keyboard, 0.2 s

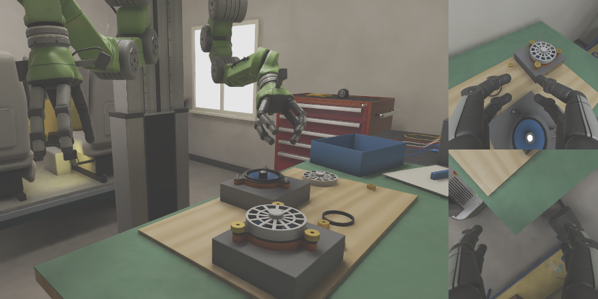R -257 118 537, 13 99 -9, 17 -11 -98, 126, tips 18 -74 147, 18 74 147, -18 74 147, -18 -74 147. L 142 147 769, 12 65 -75, -98 -2 -17, 39, tips 18 27 147, 18 -28 147, -18 -27 147, -18 27 147. Base. Camera 351, 0 23 97, 100 -1 0

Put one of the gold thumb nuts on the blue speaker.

R> s1 L> d23 r1 s48 k2 e9 j1 x1
